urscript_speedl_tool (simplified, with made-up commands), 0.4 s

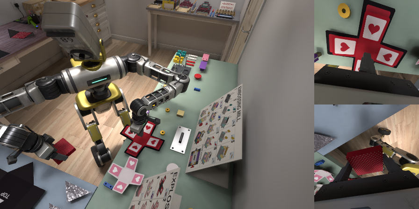R -415 669 343, 18 95 25, -81 0 58, 86. L -67 735 483, 0 100 0, -42 0 -91, 0. Base. Camera 774, 2 72 69, 100 -2 0

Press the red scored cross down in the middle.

right: speedl(in_tool([0.000, 0.000, 0.000, 0.00, 0.00, 0.00]), a=5)
right: rq_move(61)
left: speedl(in_tool([0.007, 0.000, 0.054, 0.00, 0.00, 0.00]), a=5)
left: rq_move(255)
set_base([0.000, 0.000, 0.000])
